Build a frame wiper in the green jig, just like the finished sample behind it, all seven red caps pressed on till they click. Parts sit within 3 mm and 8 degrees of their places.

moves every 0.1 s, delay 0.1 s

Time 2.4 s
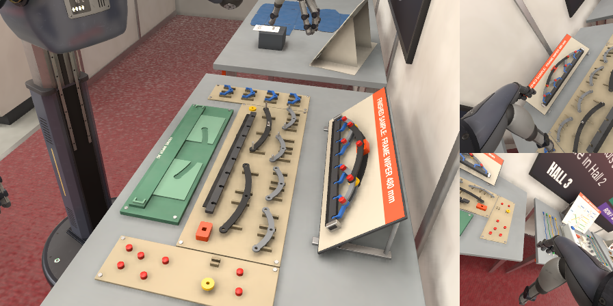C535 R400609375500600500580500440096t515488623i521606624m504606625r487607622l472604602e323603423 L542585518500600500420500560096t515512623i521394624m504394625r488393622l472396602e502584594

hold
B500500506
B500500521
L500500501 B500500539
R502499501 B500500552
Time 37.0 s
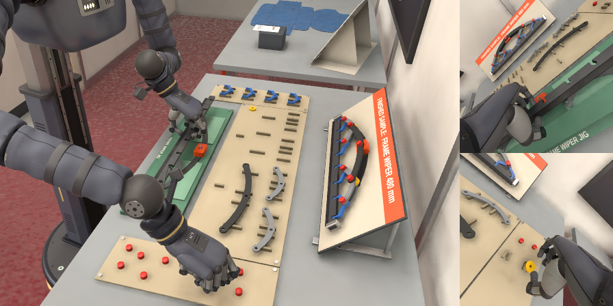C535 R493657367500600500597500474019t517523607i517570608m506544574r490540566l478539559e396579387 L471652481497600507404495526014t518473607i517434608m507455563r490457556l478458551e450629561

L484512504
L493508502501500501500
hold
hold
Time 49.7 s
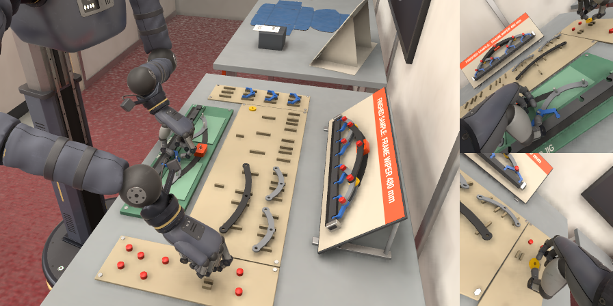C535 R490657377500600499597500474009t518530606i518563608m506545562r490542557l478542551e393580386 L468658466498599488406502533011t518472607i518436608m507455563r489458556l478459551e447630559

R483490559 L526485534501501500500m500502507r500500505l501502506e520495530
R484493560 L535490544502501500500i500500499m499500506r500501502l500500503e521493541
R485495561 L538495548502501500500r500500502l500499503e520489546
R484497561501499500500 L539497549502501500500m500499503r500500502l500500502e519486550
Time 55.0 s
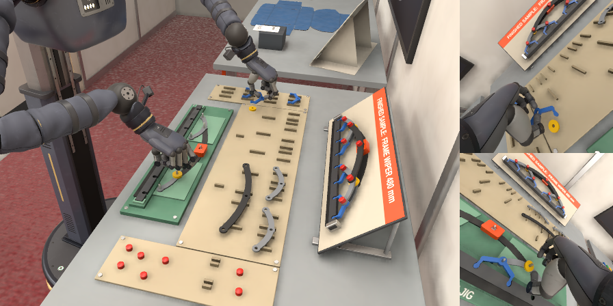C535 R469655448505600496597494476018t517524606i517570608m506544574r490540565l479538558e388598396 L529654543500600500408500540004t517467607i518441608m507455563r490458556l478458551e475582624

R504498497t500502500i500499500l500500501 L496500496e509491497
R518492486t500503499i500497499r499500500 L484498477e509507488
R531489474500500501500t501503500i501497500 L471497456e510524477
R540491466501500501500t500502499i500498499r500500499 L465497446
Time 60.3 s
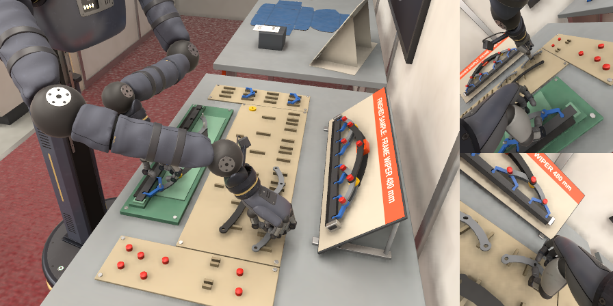C535 R526663403500600500597500477004t518533607i518559608m507545564r490542557l478541552e426589405 L463655440501600493406503535013t517473607i517433608m507457569r490458560l478459553e469612527

R500500500 L539495545501498500500m499499503l500500503e532495544
R500495500 L540497546l500500502e527495549
R498488502t500505497i501494497 L539497546501499500500r500500502e524493550
R488481511t500503498i501496498 L539498547501499500500m500500501e521490550
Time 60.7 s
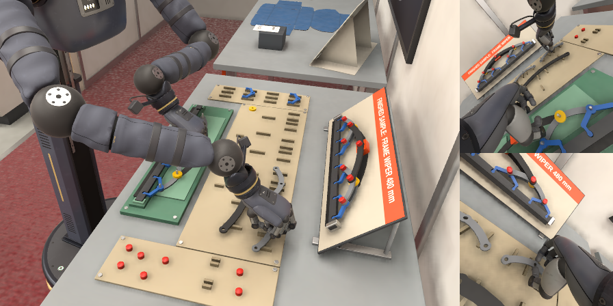C535 R526662403500600500597500476004t518533607i518559608m507545563r490543556l478541551e426589405 L479652459501600494406503533013t517473606i517433608m506457573r490460564l478460558e483610546

R475479521t500502498i500497498m500500501r500500501l501500501 L540499547501498500500l501500501e518487551
R463483530m500499502r500499502l501500502 L539499546r500499501e514485551
R457488535t500503498i501496498 L538499546501499500500e511483550
R455493537i501495498m500500501 L539500546501499500500e508481549
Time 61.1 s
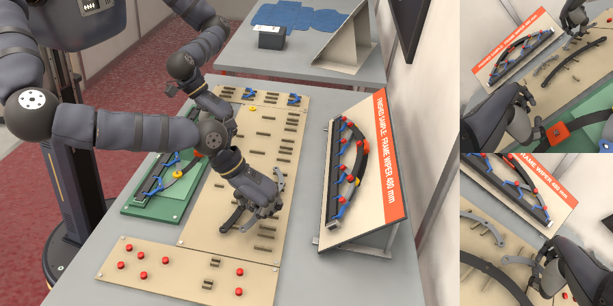C535 R516654411500600500597500476004t518533606i518559608m507545564r490543557l478541552e416588397 L496651479501600495405503531013t517473606i517433608m506457574r490460565l479461559e491604569

R455496538t500504497i501494497m500501499r499501499l500500499 L540501546501498501500e504479548
R455498539 L540501546e501478545
R454499539t500505497i501493496r500501498 L539501547501499500500e499477543
R454501538m500500499l500501499 L539501547501498500500e497476540
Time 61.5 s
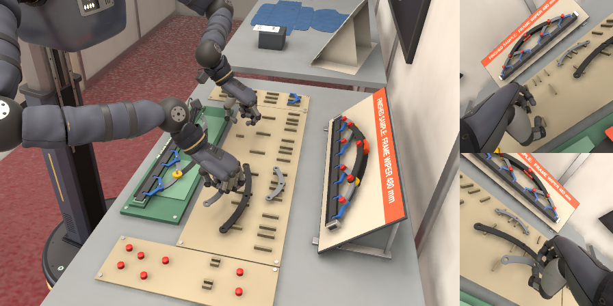C535 R494652429500600500597499476004t518533606i518559608m507545564r490543557l478541552e400590393 L515652502501600496404502529013t517473606i517433608m506457574r490460566l479461559e493593595

R455502537501499500500 L539501546501498500500e495476536
R460504534 L539501546e494477532
R466506529 L540502546501499500500e494478529
R475507521 L540503546501498500500e493481524
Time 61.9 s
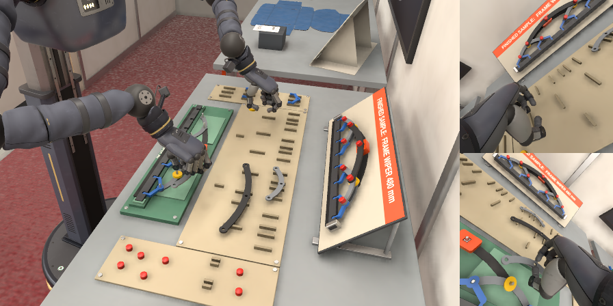C535 R477652442501600501597499477004t517533606i518559608m507545563r490543556l478542551e393593393 L530652520500600498404501528013t517473606i517433608m506457574r490460566l479461559e491585606

R484507513t501503498i501495498 L540503546e493482520
R493504506t501502499i501496499m500500501l501499501 L539504546501499500500e494484516
R498502502t500502499m500500502r500499502 L538504545501498500500e496487512
Rm500499503l501499502 L535505541e497490509
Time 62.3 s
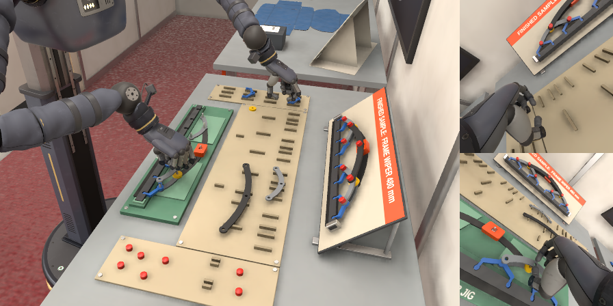C535 R469655449501600501597500477004t518533606i518559608m507545563r490543556l478542551e390596395 L547654541500600499403500526013t517473606i517433608m506457574r490460566l479461559e488577615

Ri500497498r500499502 L531505536
L523506527
L514506517501499500500
L506504508
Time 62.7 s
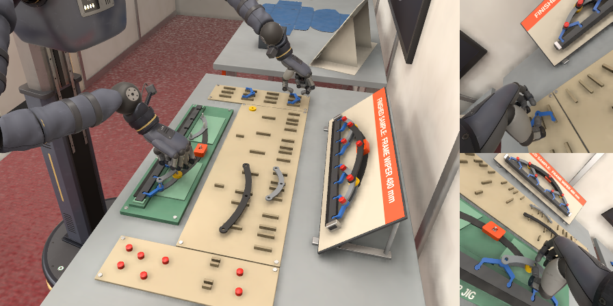C535 R469655449500600501597500477004t518533607i518559609m507544566r490542559l479541553e390596395 L560656557500600499403500524013t517473606i517433608m506457574r490460566l479461559e487574618

L502501502
L500500500500500499500
hold
hold
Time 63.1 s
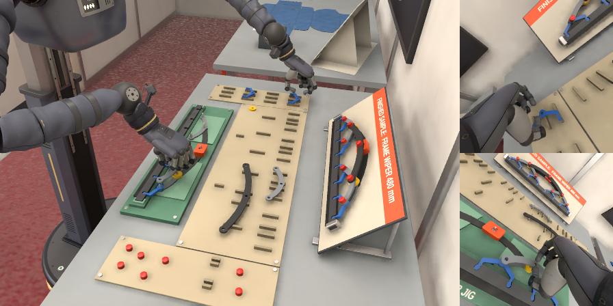C535 R469655449500600501597500477004t518533607i518559608m507544566r490542559l479541553e390596395 L562657559500600500403500524013t517473606i517433608m506457574r490460566l479461559e487574617

hold
R499501499499501497500 L500505499
R499503499498502495500 L500510499
R499505500 L499512500
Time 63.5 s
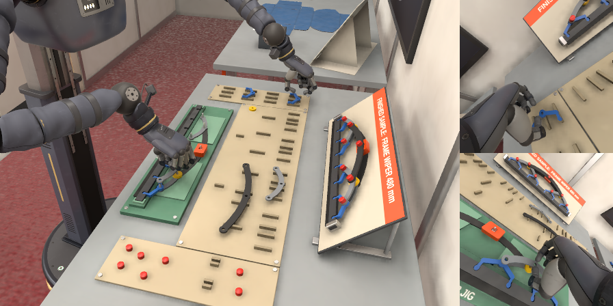C535 R469655449502600500597498477004t518533607i518559608m507544566r490542559l479541553e389597395 L562658559500600500403500524013t517473606i517433608m506457574r490460566l479461559e487575617

R500507501 L499510500t501496500i501505499
R500509501500500499500 L500506500t501495500
R499509500 L501503500t500496500i501505500
R499505500 Li501505500
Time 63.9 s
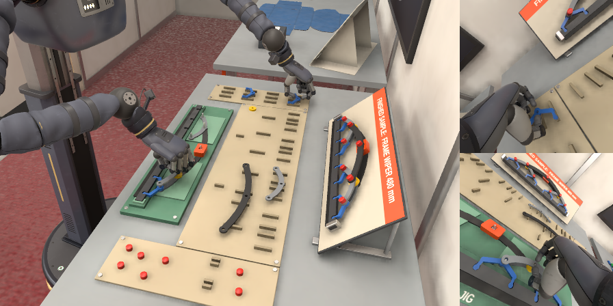C535 R469658449505600499597495476004t518533607i518559608m507544566r490542559l479541553e388598396 L562662559500600500403500524008t518470606i518436608m506457574r490460566l479461559e488577616

Li500505500
Lt500499500i500505500
R500500500 Li499500500
Lt500499499i500502499m500500499
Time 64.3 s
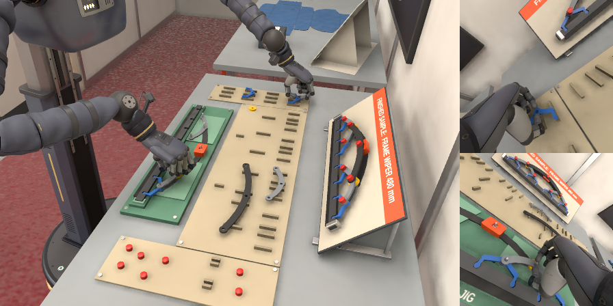C535 R469659449506600499597494476004t518533607i518559608m507544566r490542559l479541553e388599396 L562662559500600500403500524004t517468607i518441608m506457574r490460566l479461559e488577616

Lt501496497i501504497m500500497r500500497l500500498
Lt500495497i501506497
R500500500 Lm500500497l501500497
Rt500501499 L499499500t500494497i501507497m500500497r500500497
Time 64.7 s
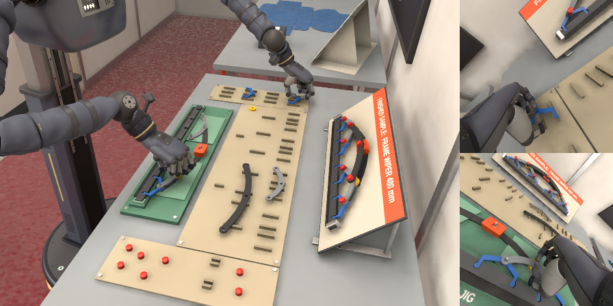C535 R469660449506600499597494476004t518533607i518559608m507544566r490542559l479541553e388599396 L562662559500600500403500524004t518468606i518441608m506457572r491460564l479461558e488577616

Ri500499500 L499494500m500500497l501500498
R500499500t500499500i500501500 L497488499m500500497r499500497l500500498
R500498500t500497501i500502500 L484482493
R500497500t500496500i500504499 L469480487m500500497r500500497l500500498
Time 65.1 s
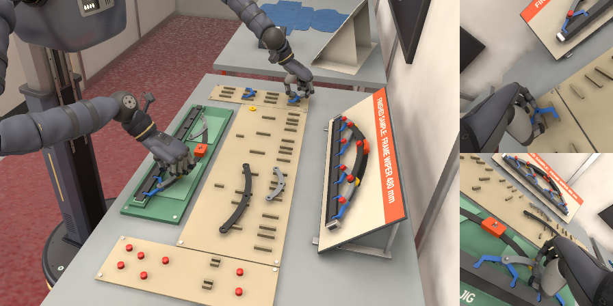C535 R469660449505600499597494476004t518533606i518559609m507544566r490542559l479541553e388599396 L562660558500600500403500524004t518467606i518441608m506457568r490460561l479460555e487576617

R499492500i499506500m500500503r500500502l500500502 L456484482
R499487497i499504500m500500505r500499505l500500503 L448490479500501500500m500500497r500499497l500499498
R500485479500500501500m500500506 L446494477
R500486459500499501500m500500505r500499504e485469480 L446496477e496501503
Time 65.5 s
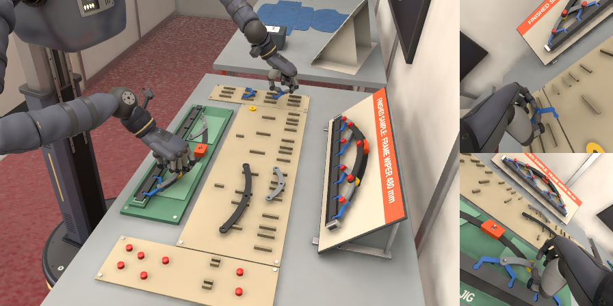C535 R469656448506600499597494476010t518529606i517565608m507544569r490541561l478541555e388598395 L544653551501600500403501524004t518467606i518441608m506456565r491460558l479460553e483573622

R500491445500498501500l500500502e480463478 L445498476500501501500m500499499r500499499l500499499e498504499
R500497439501498502500r500500502e478465482 L445498476
R500500437e479469486 L444500477500501500500
R501502437500499501500r500500501l500499501 L445501477t499494497m500499499r499498499l500499499
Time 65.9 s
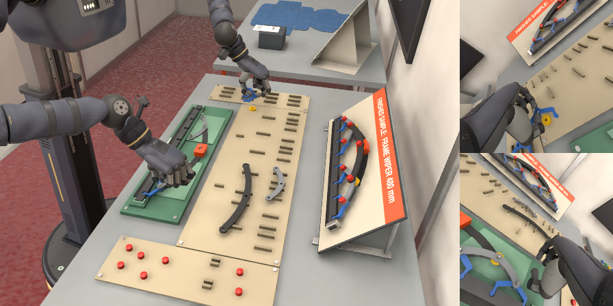C535 R469652423503600499597497478011t518529606i517565608m507544574r490541565l478541558e378580386 L517651539501600500403501525004t518467606i518441608m506456563r490459557l478459552e482577621

R501504437500498502500 L446502477
R500506438 L447504478500501501500
R500508443500499501500l500499501 L451505479
R501510451500499501500 L458505482500501500500e497527480
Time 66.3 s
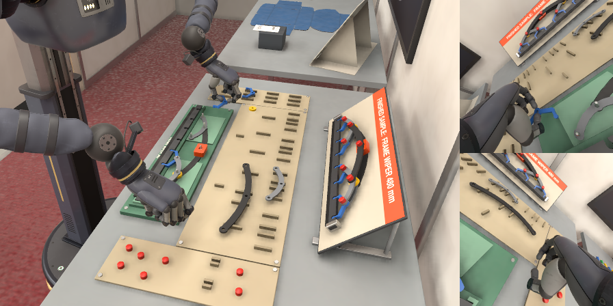C535 R470655396501600500598499480011t518529606i517565608m507544574r490540566l478540558e374573383 L494652529501600499403501526005t517467607i518441608m506455563r490457556l478458551e481591614

R501510465 L470507488
R500510479l501500501 L481508492
R500507491 L491505496
R500502497
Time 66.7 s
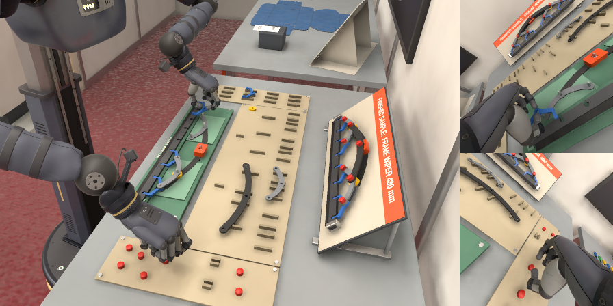C535 R470659383500600500598500481011t518529606i517565608m507544574r490540566l478539559e376572383 L483655524501600499404502527005t517467607i518441608m506455562r490457556l478458551e479597609

hold
hold
hold
hold
R500505501 L500502501496500500500
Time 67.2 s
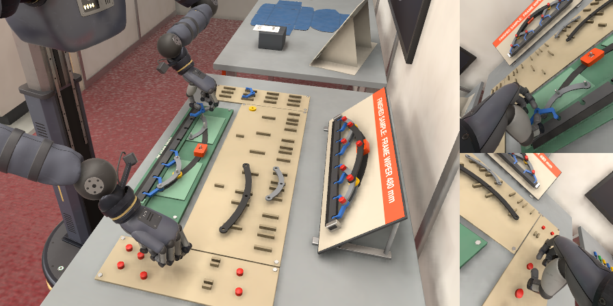C535 R470659382500600500598500481011t518529606i517565608m507544574r490541566l479539560e376573383 L482655524501600499404501527005t517467607i518441608m506455562r490457556l478458551e479597609

R500510501501499500500 L499504501494501500500
R500512501 L499506501496501500500
R500510500t500504500i501495500 L500506501
R500507499t500505500i501494500 L500505500
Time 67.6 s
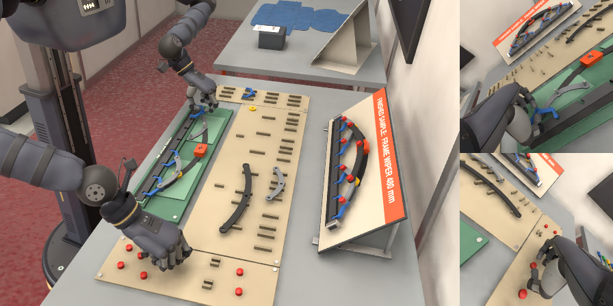C535 R470663382500600501598500481011t518529606i517565608m507544574r490541566l479539560e377574383 L482657524501600493404503527004t517467607i518441608m506455562r490457556l478458551e478596611

R500504500 L501503500
Ri501494499 L500503500
Ri501494500 L500504500
Rt500498499i500498499l500500499 L500504500
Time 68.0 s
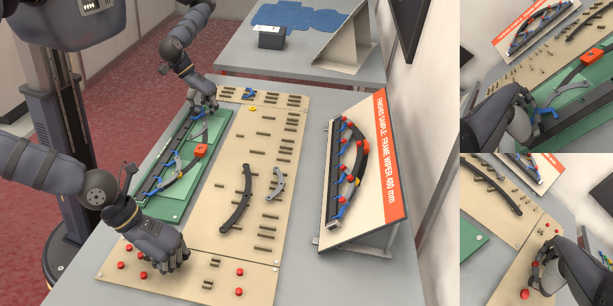C535 R470665382500600501598500481003t518533607i519559608m507544574r490541566l479539560e378575384 L482659524501600493404503527004t517467607i518441608m506455562r490457556l478458551e478596612

Rt500502498i500498498m500500498r500500498l500500498 L500504500
Rt501505497i501496496m500500497r500500497l500500497 L500503500t500495497i501508496
Rm500500497
Rt501505498i501495498m500500497r500500497l501501497
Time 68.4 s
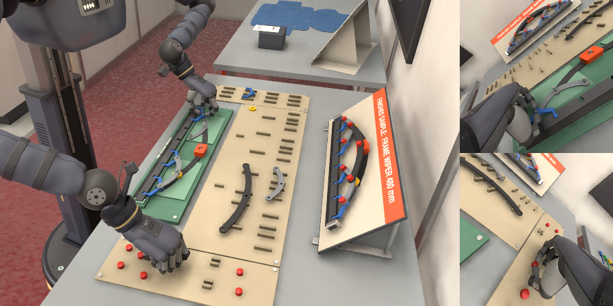C535 R470665382500600501598500481002t518534606i519557607m507544571r490540563l479539557e378575384 L482660524501600493404503527004t517467606i518440609m506455562r490457556l478458551e477597611

Rt500502499i500496499m500500497r500500497
Rt500503499m500500497l500500498 L500500500
Ri501495498m500500497r499501498l500500498 L500496500
L500493500
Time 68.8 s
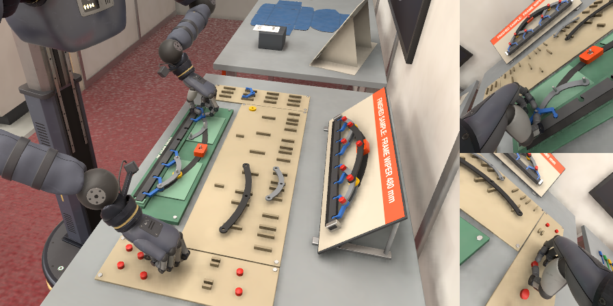C535 R470664382500600501598500481002t518534606i518557608m507544568r491540561l479540555e378575384 L482660524501600493404503527004t517467606i518441609m506455562r490457556l478458551e477597611

Rt500506497i501493497m500500497r500501498l500501498 L501494500500501500500
hold
Rm500501498r500501497l500501498 L500500499500501500500
L499502499
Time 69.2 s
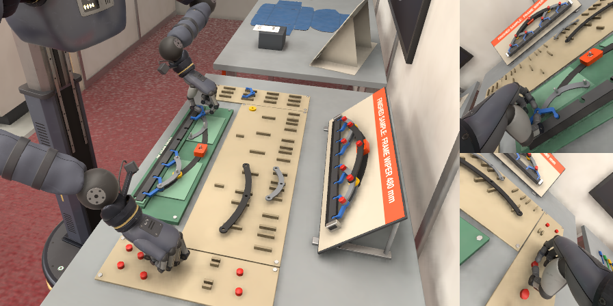C535 R470664382500600501598500481001t518534606i518557608m507544565r490541558l478541553e378575384 L482658524501600493404503528004t517467606i518441609m506455562r490457556l478458551e478596612

hold
L500503500
Rm500500499r500501499l500501499 L500504500
L500505500
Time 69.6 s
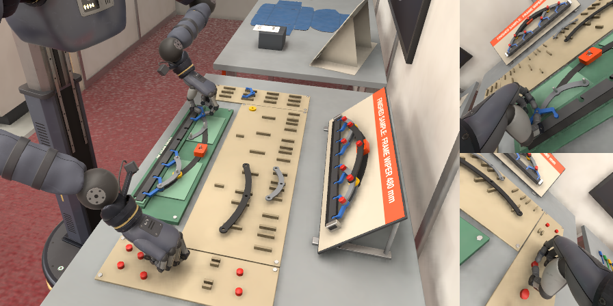C535 R470664382500600501598500481002t518534606i518557608m507545564r490542557l478541552e378575384 L482659524501600493404503529004t517467606i518441609m506455562r490457556l478458551e477596612

hold
hold
Lt500496498i502509494
hold
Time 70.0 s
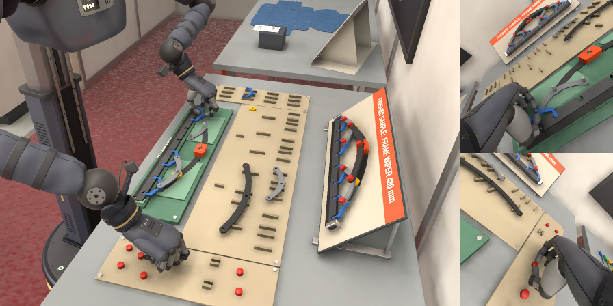C535 R470664382500600501598500481002t518534606i518557608m507545563r490543556l478542551e378575384 L482660524501600493404503529004t517467606i518440609m506455562r490457556l478458551e477597612

L500499500
L500493500
L500487500499500499500
L500488500495501497500
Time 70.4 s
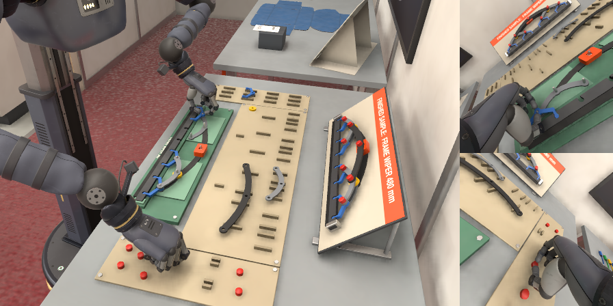C535 R470664382500600501598500481002t518534606i518557608m507545563r490543556l478542551e378575384 L482658524501600493404503529005t517468607i518441608m506455562r490457556l478458551e477596612

L499493501492501495500e497492511
L498497501492501495500
L499499500494501497500
hold
